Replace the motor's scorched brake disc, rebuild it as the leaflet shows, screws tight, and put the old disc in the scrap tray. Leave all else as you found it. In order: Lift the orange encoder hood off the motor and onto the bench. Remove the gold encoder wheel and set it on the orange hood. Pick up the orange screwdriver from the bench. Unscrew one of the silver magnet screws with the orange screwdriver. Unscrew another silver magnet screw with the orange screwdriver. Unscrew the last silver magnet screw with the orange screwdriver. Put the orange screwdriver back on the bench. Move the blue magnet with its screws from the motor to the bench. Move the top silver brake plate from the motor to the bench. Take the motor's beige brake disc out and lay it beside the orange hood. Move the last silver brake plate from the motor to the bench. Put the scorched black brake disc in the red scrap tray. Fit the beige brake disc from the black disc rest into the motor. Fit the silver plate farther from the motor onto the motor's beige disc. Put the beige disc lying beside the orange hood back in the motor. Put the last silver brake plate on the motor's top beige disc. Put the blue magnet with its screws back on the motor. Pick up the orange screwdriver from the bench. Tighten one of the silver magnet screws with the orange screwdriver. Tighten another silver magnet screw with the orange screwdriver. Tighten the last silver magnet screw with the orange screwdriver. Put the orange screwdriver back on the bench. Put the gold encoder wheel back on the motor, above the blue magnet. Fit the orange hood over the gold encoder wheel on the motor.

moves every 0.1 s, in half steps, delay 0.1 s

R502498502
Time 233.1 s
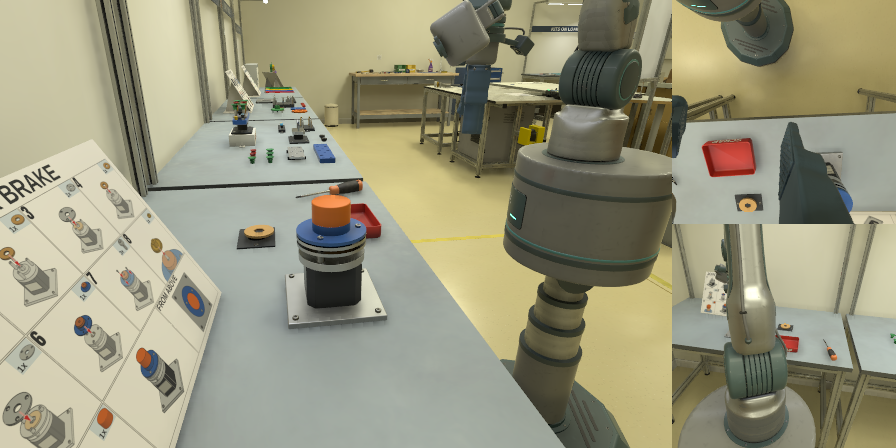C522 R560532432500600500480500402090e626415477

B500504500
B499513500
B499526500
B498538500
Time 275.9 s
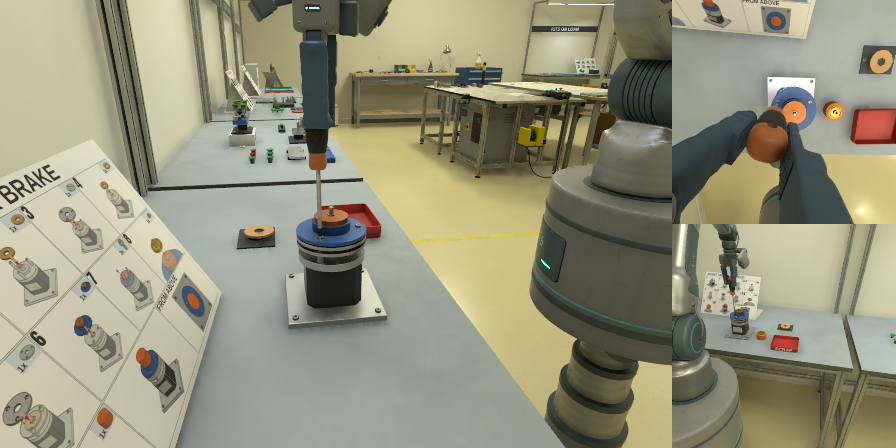C522 R495522389498600501504499600031e584429414

hold
hold
R502498502
R504494501498508502500
R510492498501548504500
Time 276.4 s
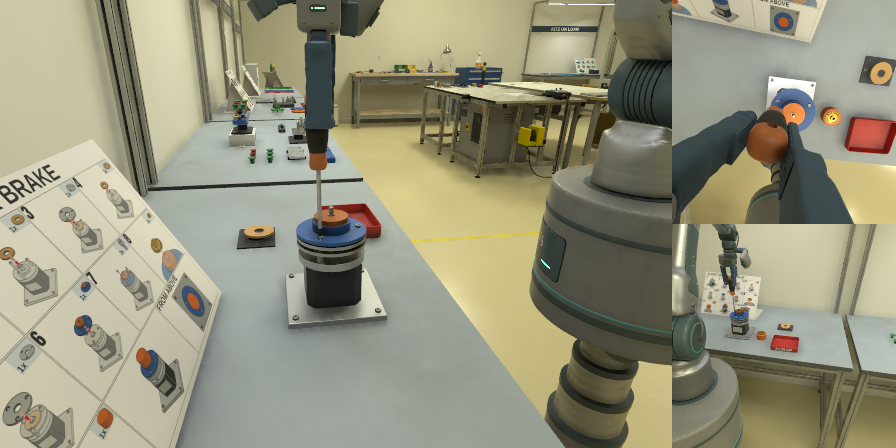C522 R495522389498600501505499600031e584429414

R513492493501592504500
R513494491500612502500
R510498490498616500500
R508498488498616500500
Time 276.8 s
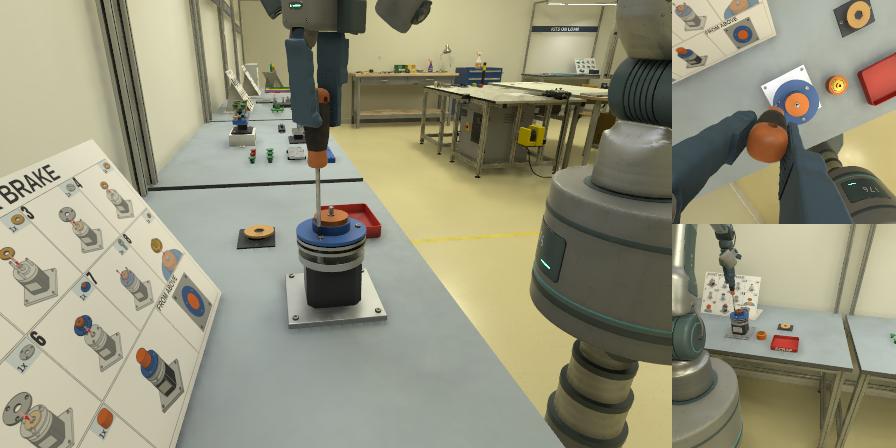C522 R497521387498600503574500567031e586428413

R506498487498616500500
R502498487498616500500
R498496488498616500500
R494496489498616502500
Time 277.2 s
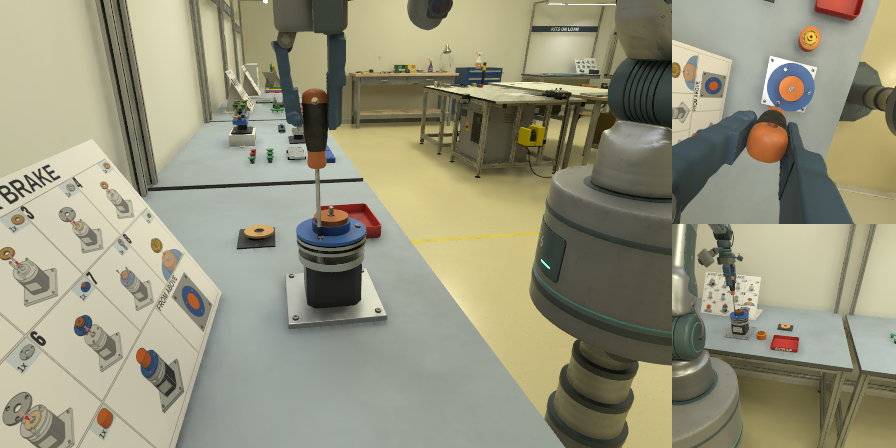C522 R497521384501600503599500485031e584430411

R492496491498616502500
R491496494498616502500
R489496496500616502500
R488498500500616500500
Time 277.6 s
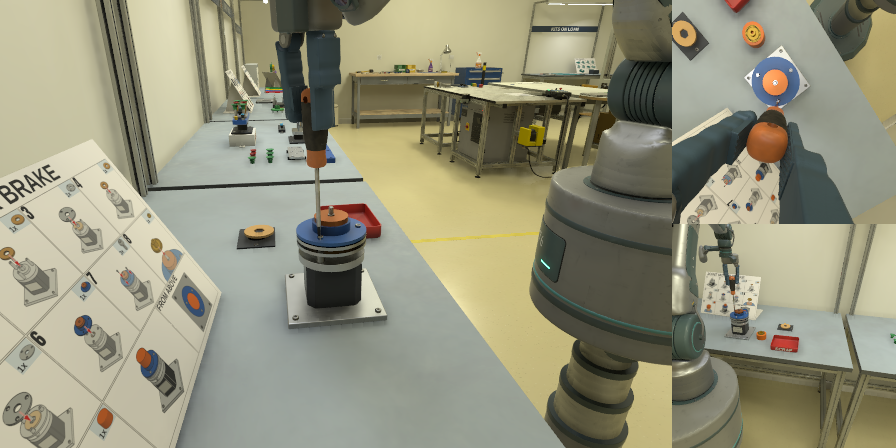C522 R495521382503600502551500414031e581432410

R488498502498616502500
R489496506500616502500
R492496510500616502500
R492498512500616502500
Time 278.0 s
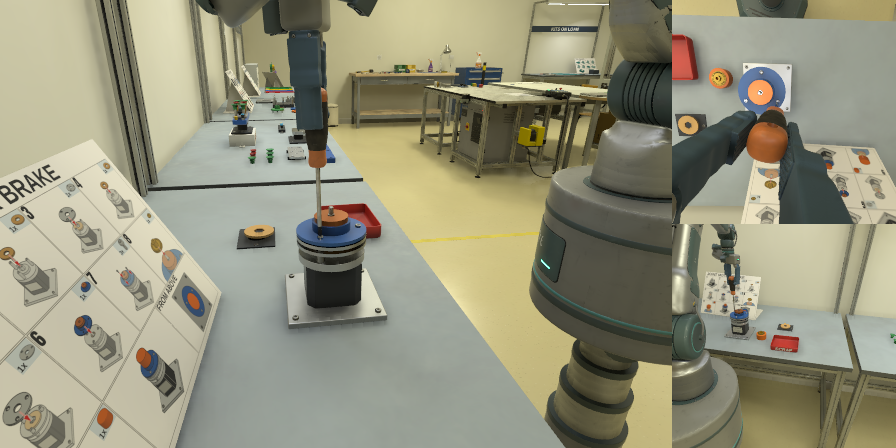C522 R492521383503600498466500406031e579433411

R494496513500616502500
R497496515502616502500
R499496516502616502500
R505496515502616500500
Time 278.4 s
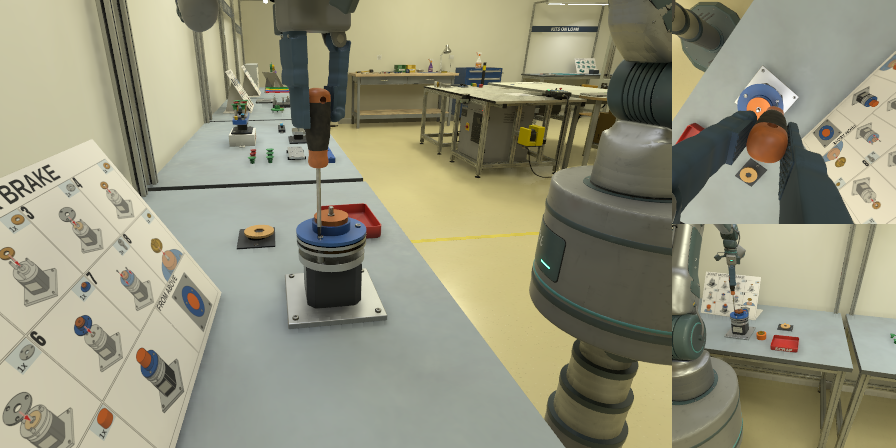C522 R490521385500600497405499467031e579432413

R507496515500610500500
R507496513502586500500
R508498509502558500500
R505502505502530500500
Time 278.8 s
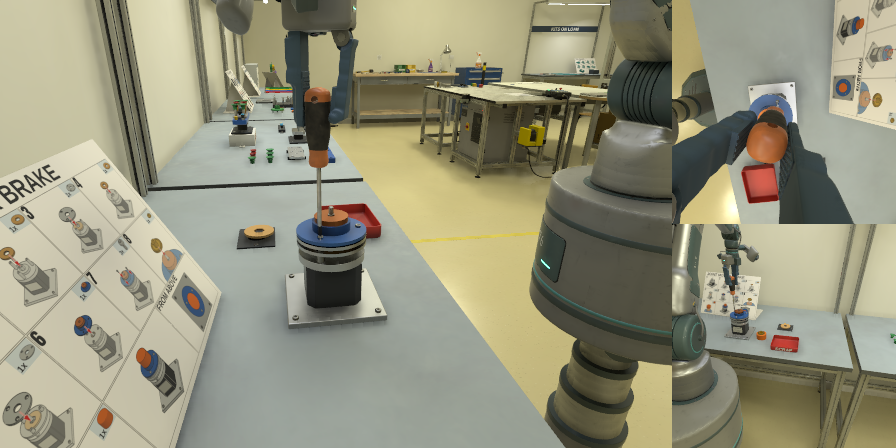C522 R491521388499600498405500532031e581431414

R502504502500504500500
R500502498500470500500
R499502494500438500500
R498502490500410500500
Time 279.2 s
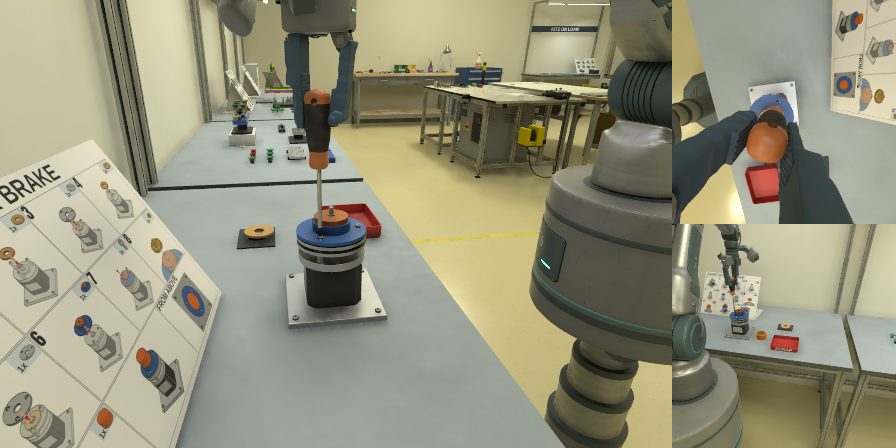C522 R491522387500600498401500514031e580432413

R500498488498394500500
R504498487498386500500
R507498486498384500500
R510498490498386500500
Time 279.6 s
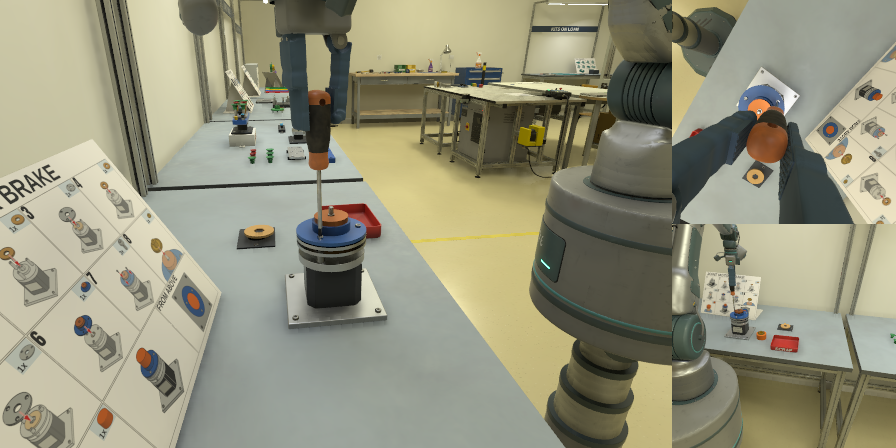C522 R491522384501600499424500435031e579433412

R513498491498388498500
R513498493498386498500
R515498495500386498500
R516498499500386498500
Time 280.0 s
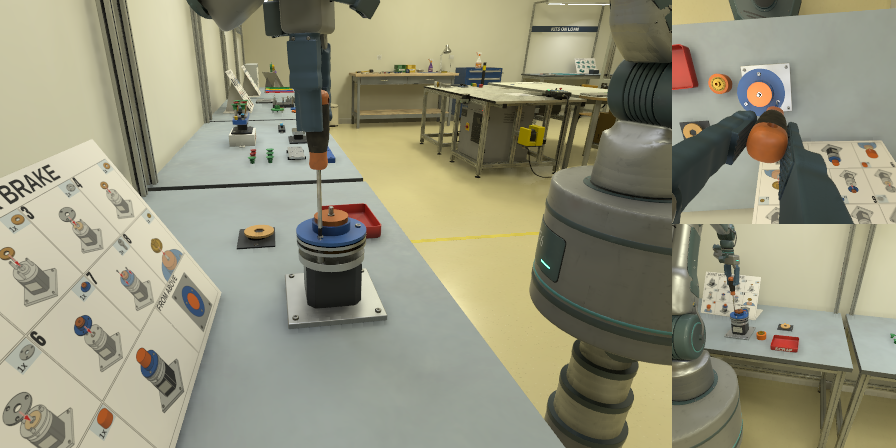C522 R493522382503600500500500400031e579433410

R517498503500386498500
R516498507500386498500
R514498509500386498500
R513498512500386500500
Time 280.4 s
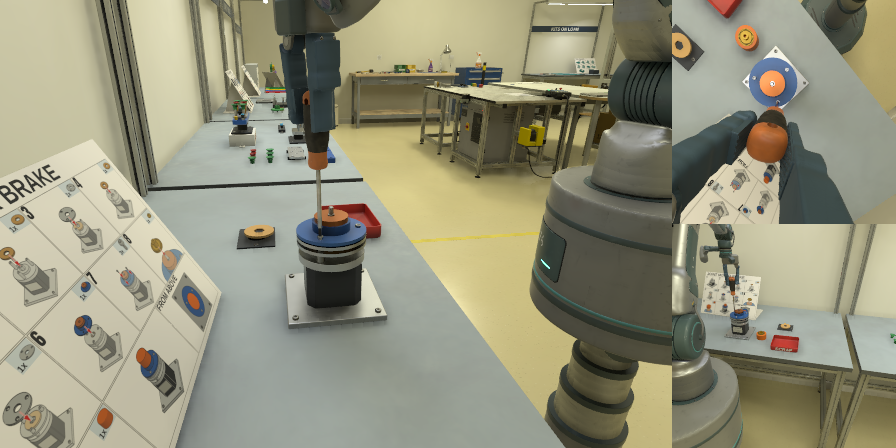C522 R496522382502600502576499436031e582431411

R511498512500388500500
R509498515500388500500
R505498515502386500500
R503500516502386500500
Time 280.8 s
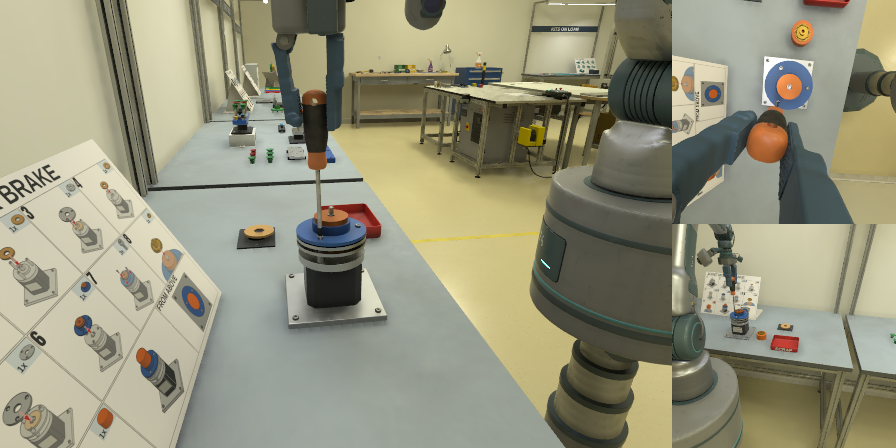C522 R498521385500600502599499516031e584429412

R501500516500386502500
R497500515500386502500
R493500514500386502500
R490500510500386502500
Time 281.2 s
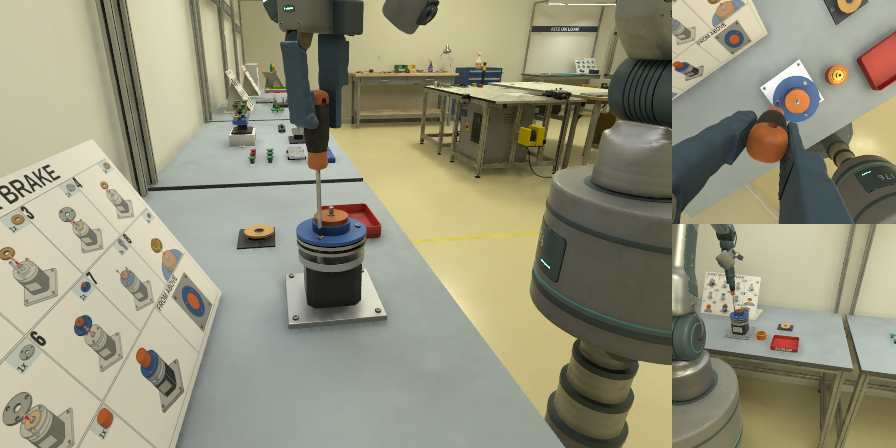C522 R497521388499600501551500586031e585428414

R491500508500394502500
R494500503500436502500
R500500502500478502500
hold
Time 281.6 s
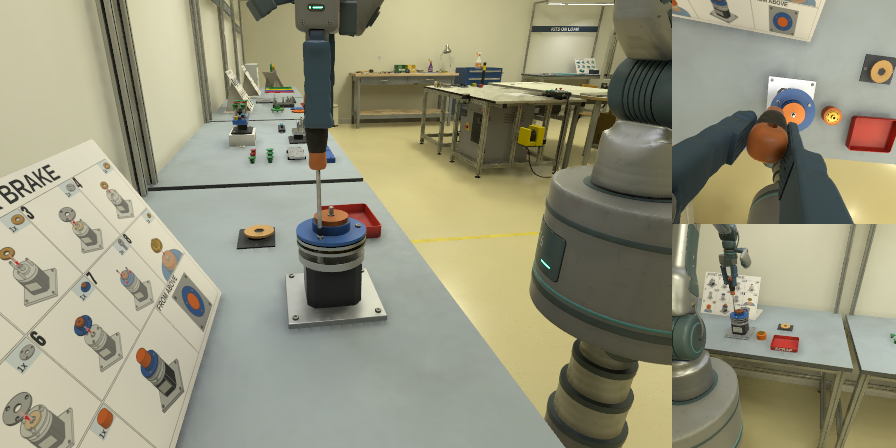C522 R495521389498600501502499600031e584429414

hold
R502496502
R504494499500510502500
R509492496500550502500
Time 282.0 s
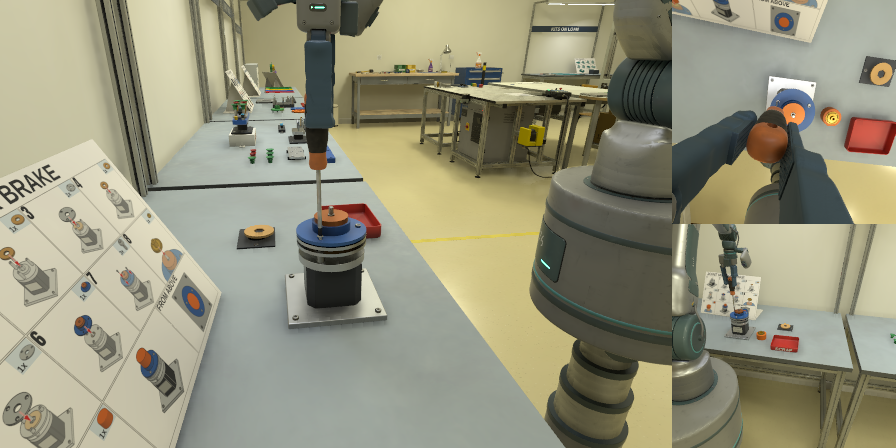C522 R495521389498600501505499600031e584429414

R513492493500594502500
R513494491500614502500
R512498489500616500500
R508498488500614500500
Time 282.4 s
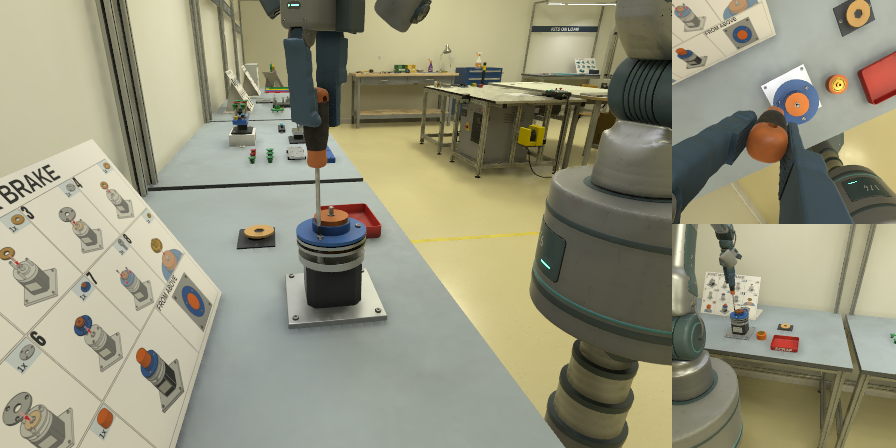C522 R497521387498600503574499567031e585428413

R504498487498614500500
R502496487498616500500
R498496488498616500500
R496496489500616502500
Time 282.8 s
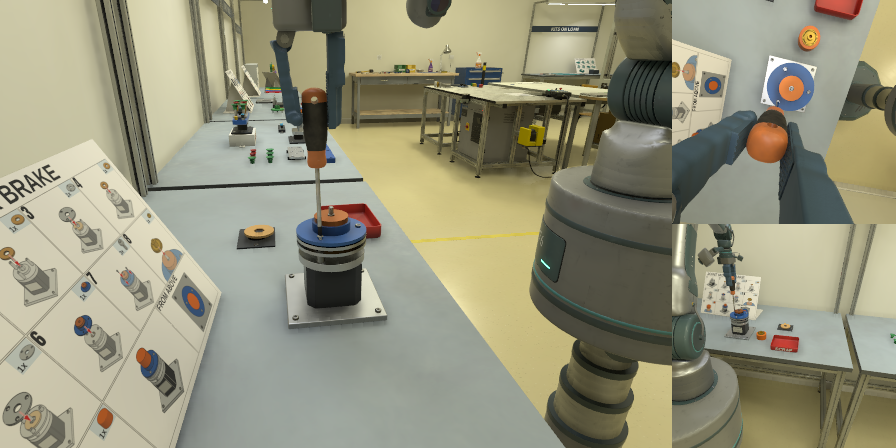C522 R497521384501600503599499485031e583430411

R492496491500616502500
R491496494498616502500
R489498498498616502500
R490498502500616502500
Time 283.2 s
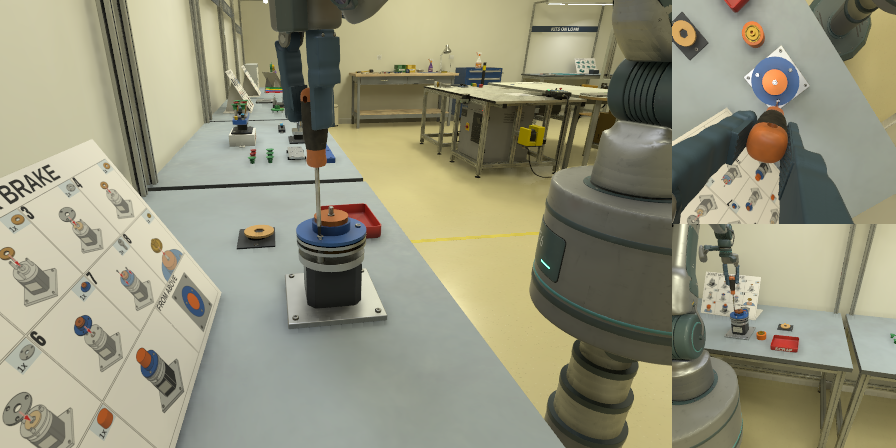C522 R495521382503600501551499414031e581432411

R488496502500616500500
R489496504500616502500
R490498510500616502500
R492496512500616502500
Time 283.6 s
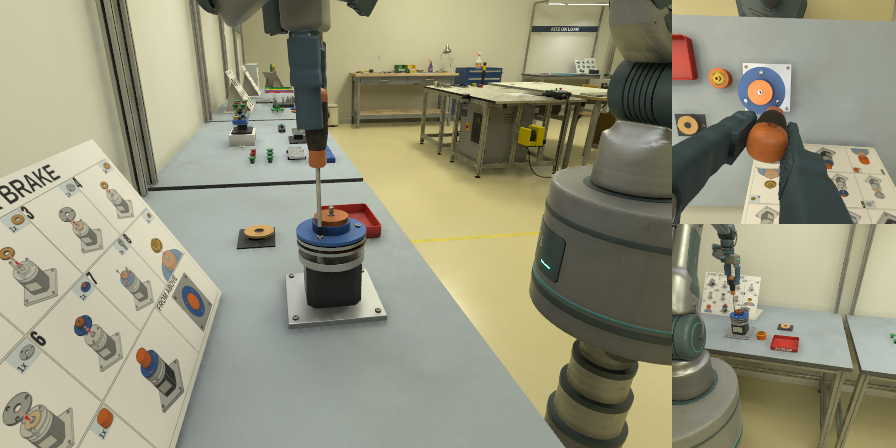C522 R492521383503600498466499406031e579433411

R494496513502616502500
R499496515502616502500
R501496516502616502500
R503496516500616500500
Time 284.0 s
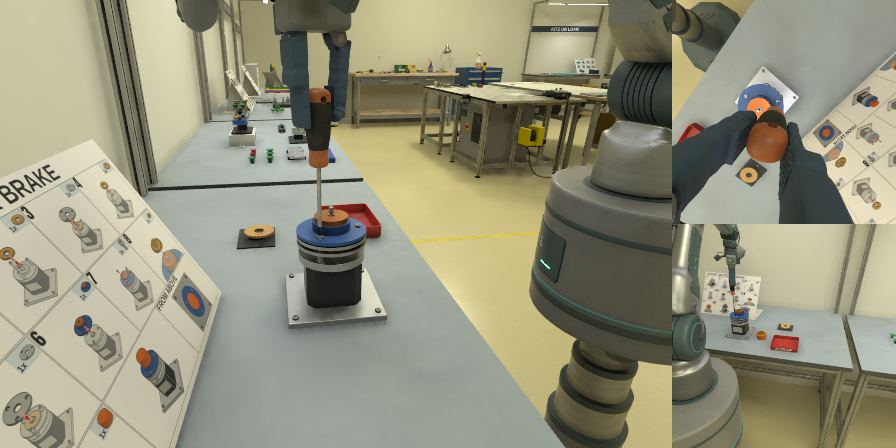C522 R490521385500600497405499468031e580432413

R505496515500610500500
R506496511502586500500
R507498507502558500500
R507502505502530500500
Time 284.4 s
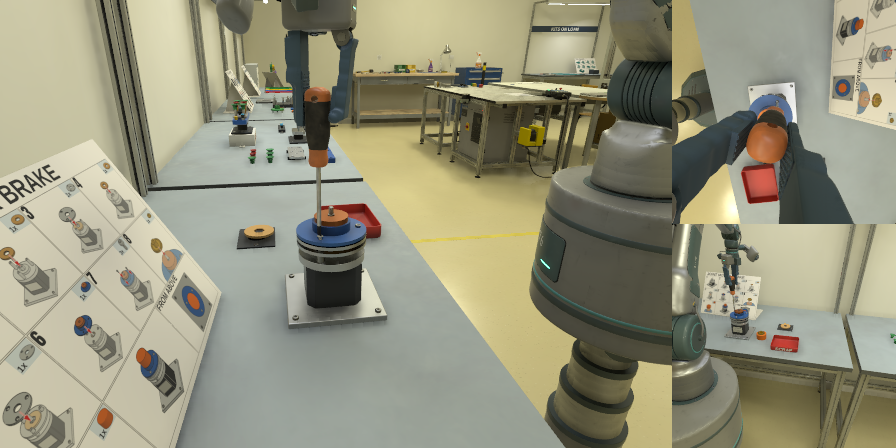C522 R491521388499600498405500532031e581431414

R503504504500504500500
R500502498500470500500
R499502494500438500500
R498502490500410500500
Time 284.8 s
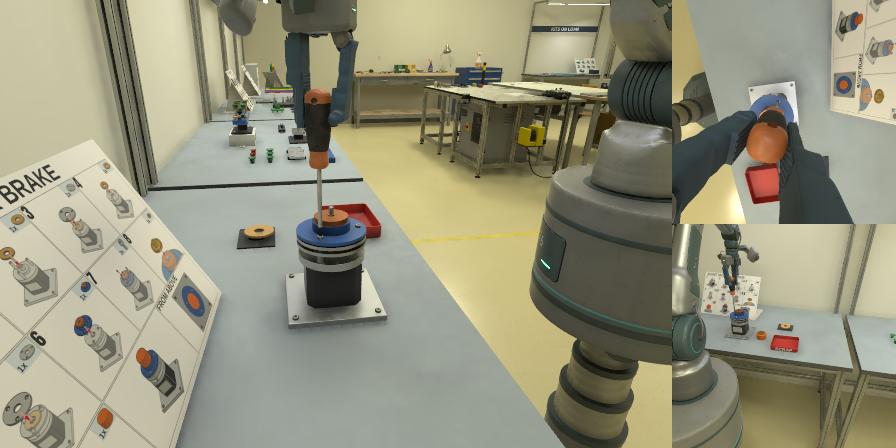C522 R491522387500600498401500514031e580432413

R500498488498394500500
R504498487498386500500
R508498488498384500500
R510498490498386498500
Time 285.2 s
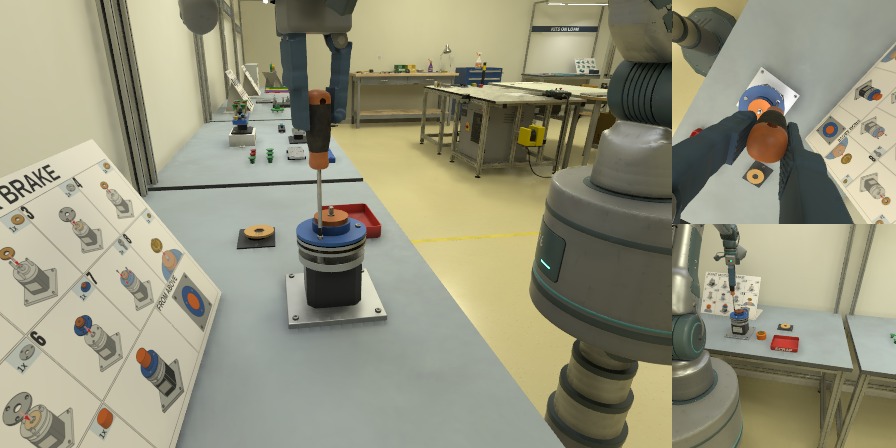C522 R491522384501600499424500435031e579433412

R511498492498386498500
R513498493498386498500
R515498495500386498500
R516498499500386500500
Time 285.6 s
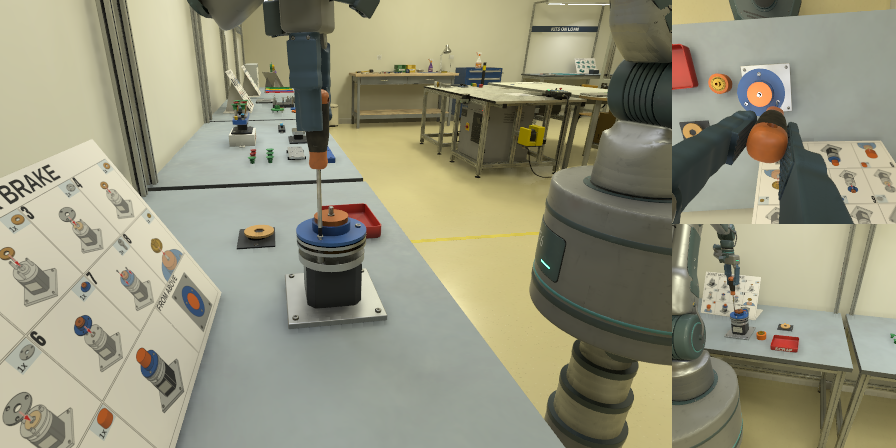C522 R493521382503600500500500400031e579433410

R517498503500386498500
R516498507500388498500
R514498507500388498500
R512498510500386500500
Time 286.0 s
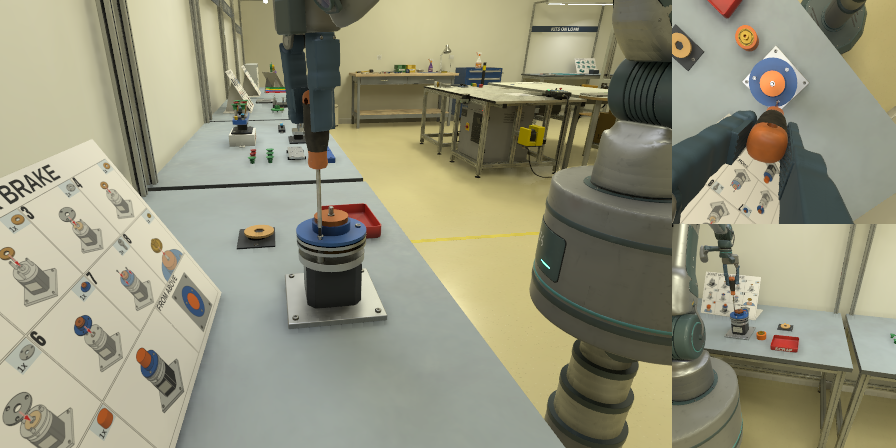C522 R496521382502600502576499435031e582431411

R511498512500386500500
R509498515500386500500
R505500515500386500500
R503500516500386500500
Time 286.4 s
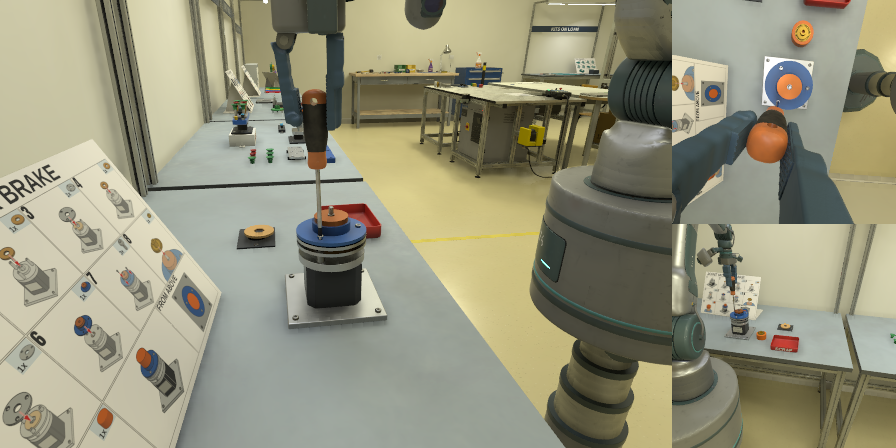C522 R498521385500600502599499517031e584429412

R501500516500386502500
R497500515500386502500
R494500511502386502500
R490500510500388502500
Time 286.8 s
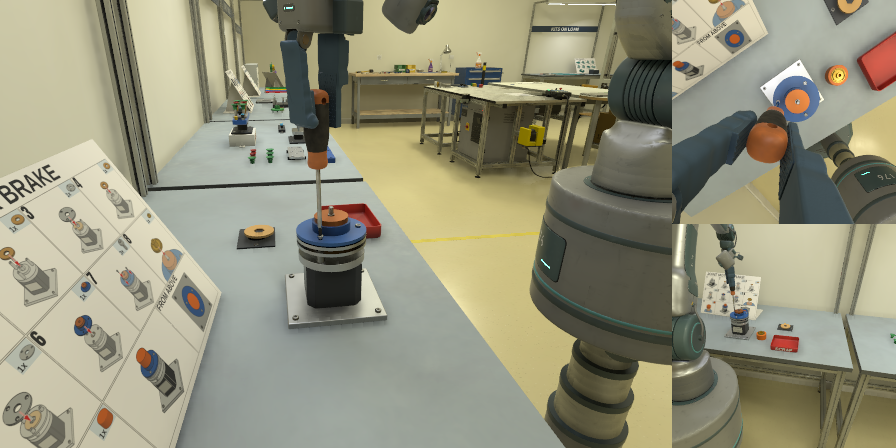C522 R497521388499600502551499586031e585428413

R491500508500396502500
R495500505500434502500
hold
hold
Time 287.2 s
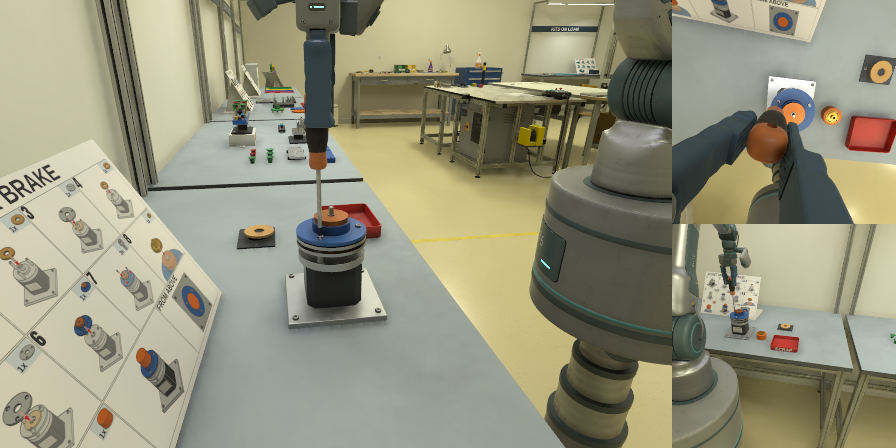C522 R495521389498600501502499600031e584429414

R500500502498500502500
hold
hold
R502496500
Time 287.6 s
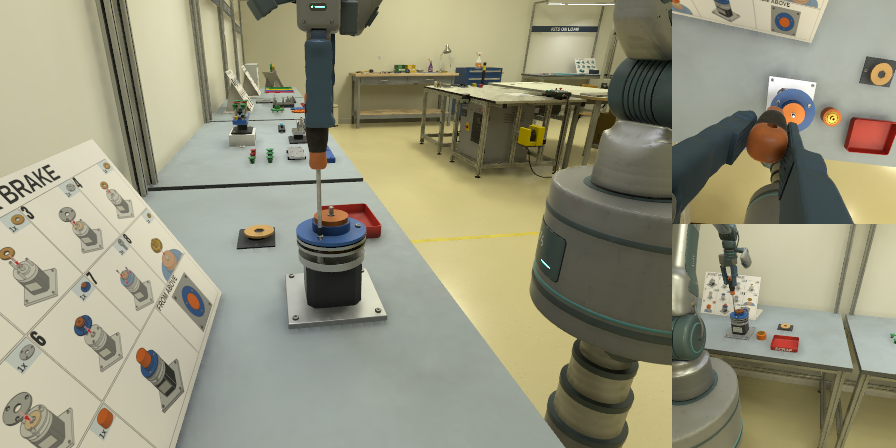C522 R495521389498600500502500600031e584429414

R504494499500510502500
R509492496500550502500
R513492493501594504500
R513494491500614502500
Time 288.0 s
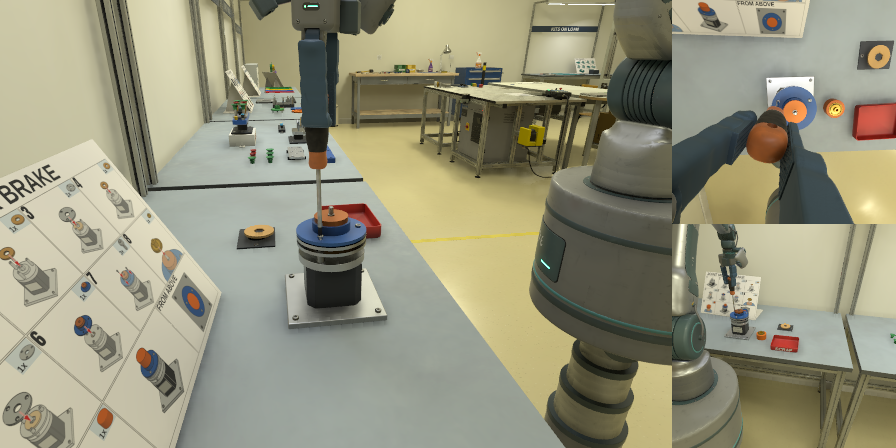C522 R496521388497600502538499592031e586428413

R510498490498616500500
R506498489498616500500
R506496487500616500500
R502496487500616502500
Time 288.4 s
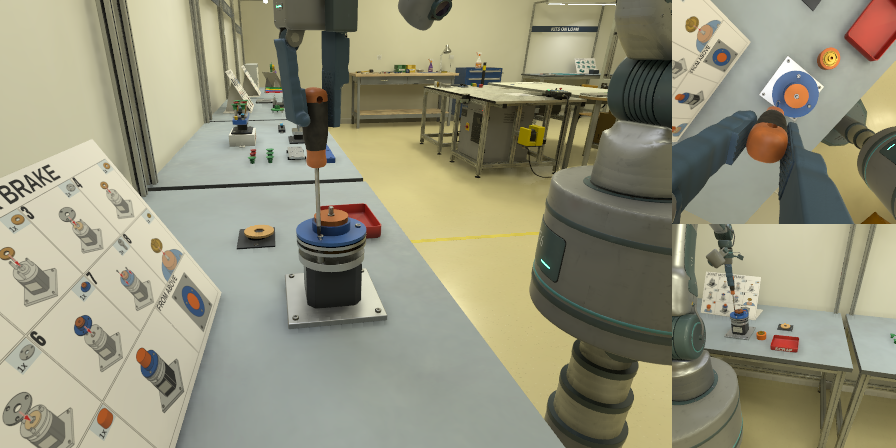C522 R498521385500600504596499529031e585429412

R498496490498616502500
R496498491498616500500
R492498491498616500500
R491498494500616502500
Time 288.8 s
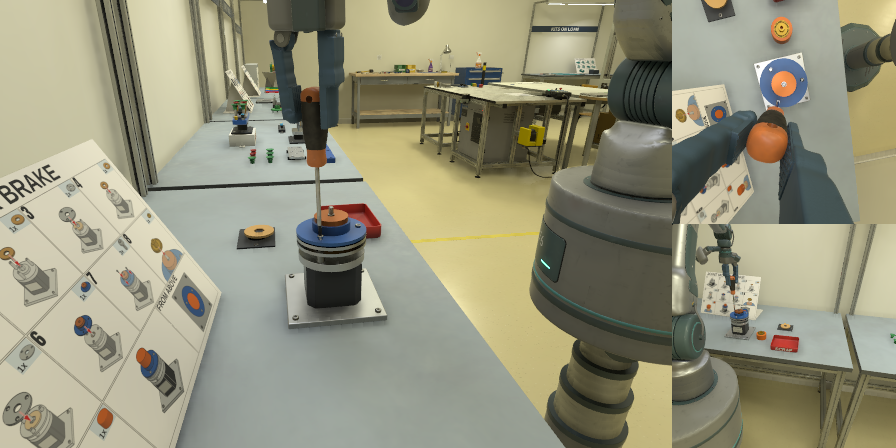C522 R496521382503600502583499444031e582431411

R489496498500616502500
R490496500500616502500
R488496502500616502500
R489496506500614502500
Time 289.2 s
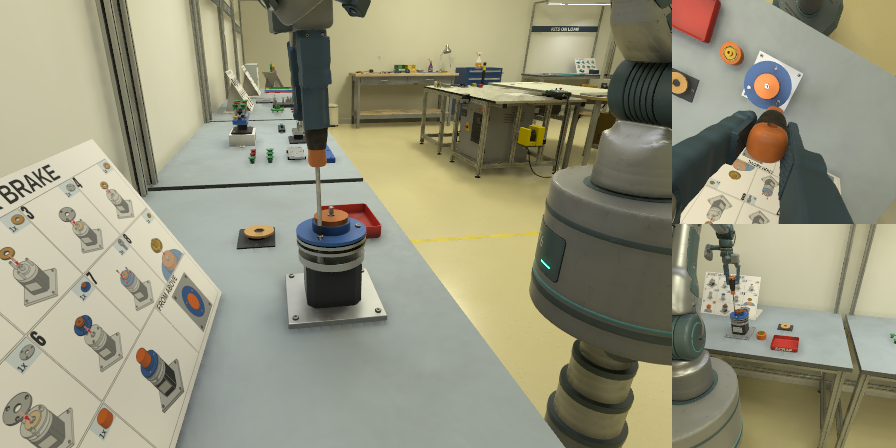C522 R493521382504600500509500400031e579433411

R492496510500614502500
R494496511500616502500
R494498513500616502500
R497498515502616502500
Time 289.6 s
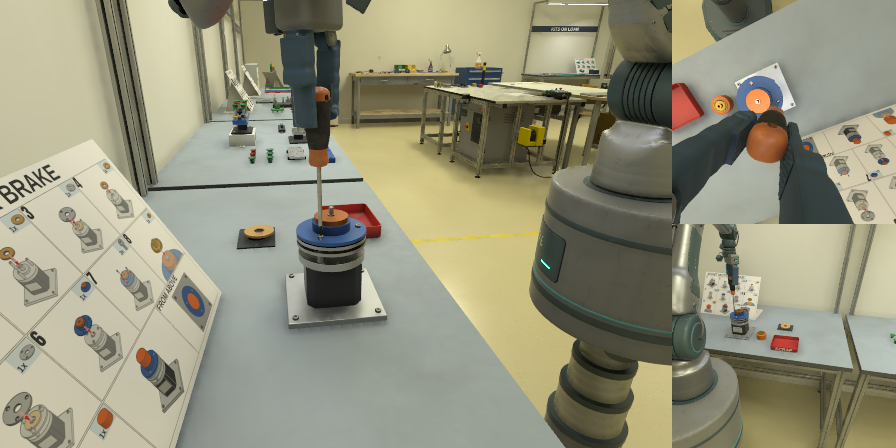C522 R491521384502600497429499430031e579433412

R501496514502616502500
R505496515502616502500
R507496515502612502500
R506496511500588500500
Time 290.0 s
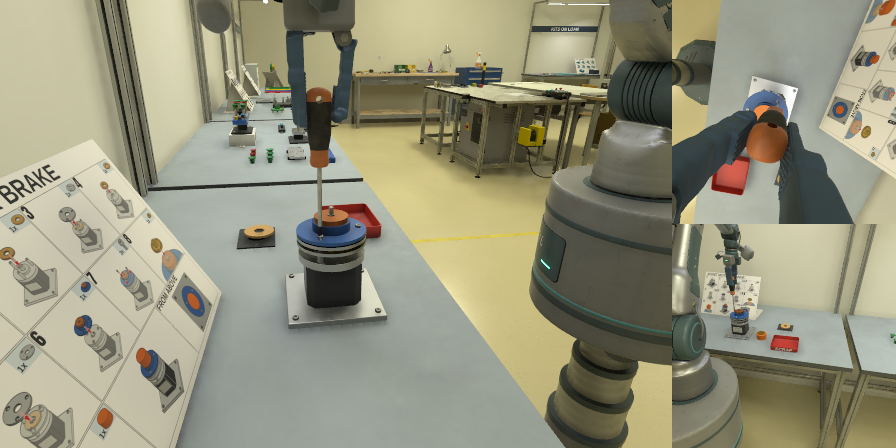C522 R491521387499600497400499510031e581431414

R505498507500558500500
R505500505500528500500
R502504502500504500500
R500502498500470500500
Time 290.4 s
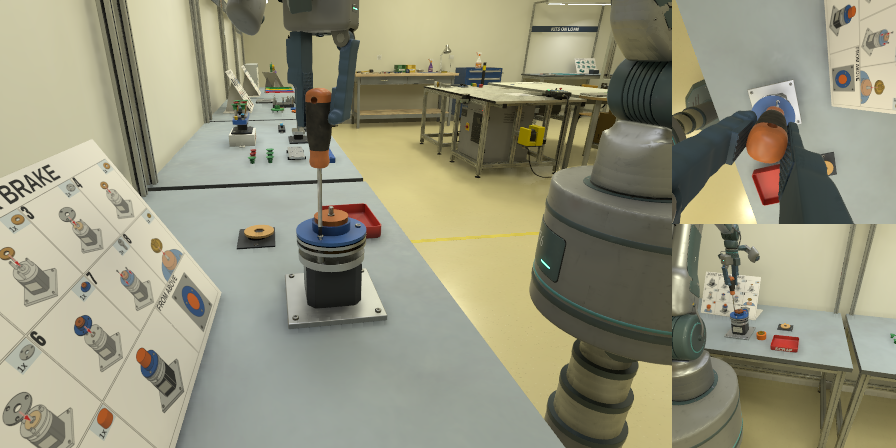C522 R491521388499600498406499535031e581431414

R499502494500438500500
R498502490500410500500
R500498488498392500500
R504498487498386500500
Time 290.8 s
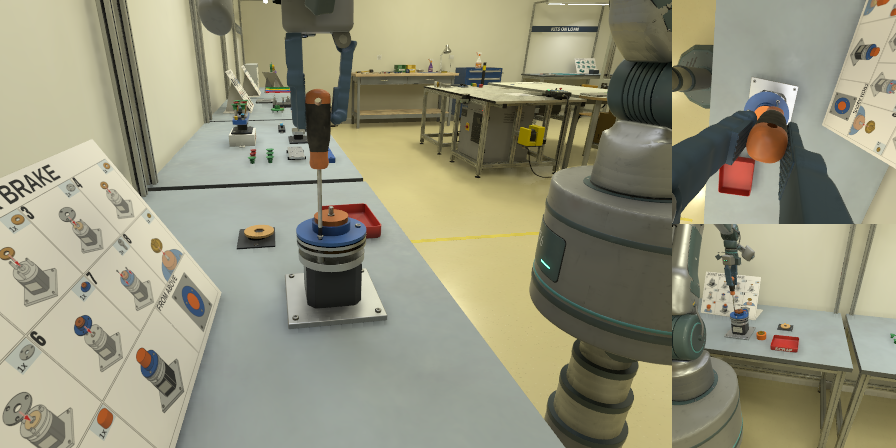C522 R490521385501600498403500474031e579433413

R508498488498386500500
R510498490498386500500
R511498492498386498500
R513498493498386498500
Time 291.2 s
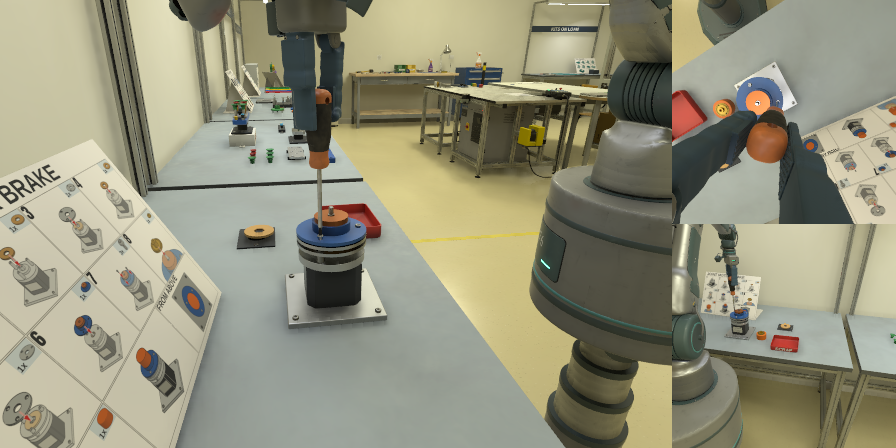C522 R492521383502600499458500409031e579433411

R514498497500386498500
R516498499500386500500
R517498503500386500500
R515498505500386500500
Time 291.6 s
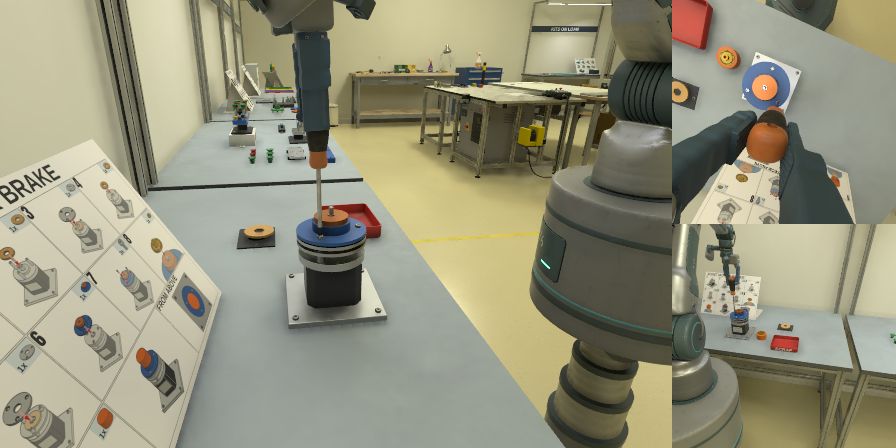C522 R495521382502600501542500409031e581432411

R514498507500386498500
R512498510502386500500
R511498512500388500500
R507498515500388500500
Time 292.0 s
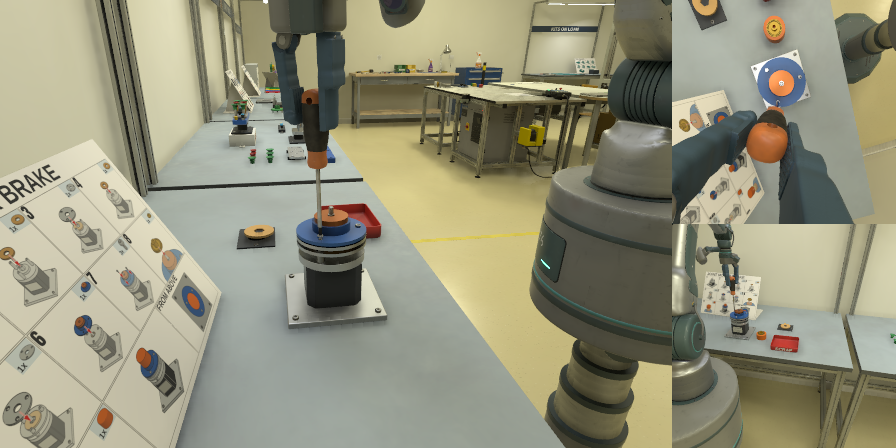C522 R497521383501600502596500474031e584430411

R505498515500386500500
R503498516502386502500
R499500515500386502500
R495500515500386502500
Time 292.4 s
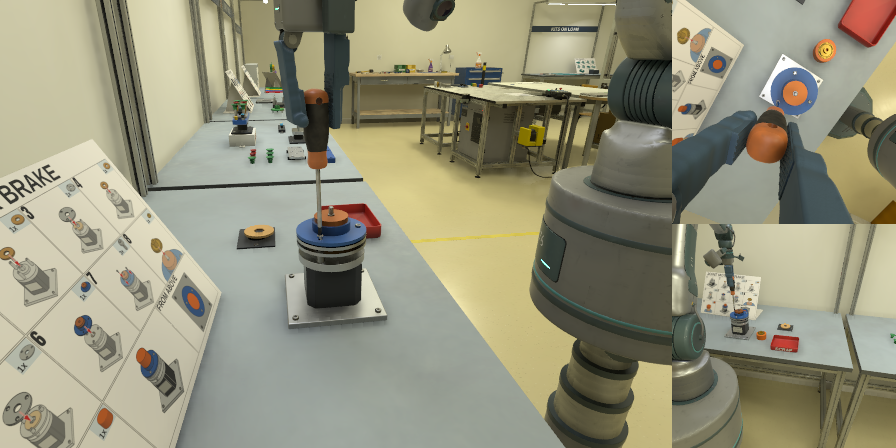C522 R498521387499600502582500557031e585428413

R493500514500386502500
R492500510500386502500
R491500508500394502500
R494500503501436504500
